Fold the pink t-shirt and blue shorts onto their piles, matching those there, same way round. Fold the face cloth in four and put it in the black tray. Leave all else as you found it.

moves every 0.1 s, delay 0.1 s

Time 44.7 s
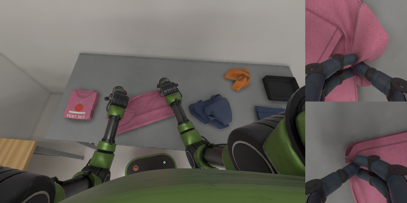C564 R517712375493598521512522403000t500495641i512506644m488506644e550653265 L452703354492598521472478594000t500506641i512494644m488493644e445654242

R503498490506500502500 L508499476507494501500
R503500490506500502500 L509501477506494500500
R503500491506500502500 L508504477506494500500
R504502491505500502500 L508506478506494500500
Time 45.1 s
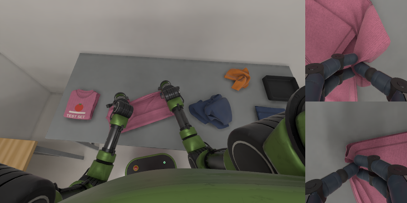C563 R518712372490595528511529405000t500495641i512506644m488506644e552654258 L455703346490595528465470589000t500506641i512494644m488493644e442654232

R504502491505500502500 L508509478506495500500
R503503491505500502500 L508510478506495500500
R502503492505500502500 L507511479505495500500
R502504492505500502500 L506512480505495500500
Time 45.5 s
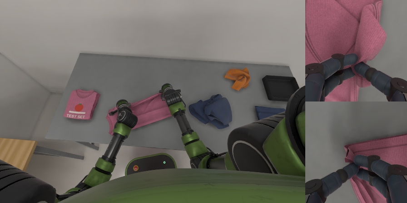C563 R519713370488594533511534407000t500495641i512506644m488506644e553654254 L457706339488593534460464585000t500506641i512494644m488493644e439653227

R503504492505500502500 L506513482505495500500
R503505492504500502500 L506515483505496500500
R503505493504500501500 L506516484504496499500
R502504494503500501500 L505516486503496499500
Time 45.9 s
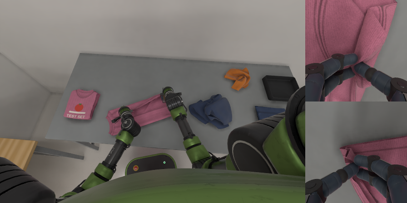C563 R520714368486591538510540409000t500495641i512506644m488506645e555654250 L459711334486591538456459580000t500506641i512494644m488493644e436652223

R502504495503500501500 L503513489503497499500
R501503496 L503510492502498500500
hold
L501502497
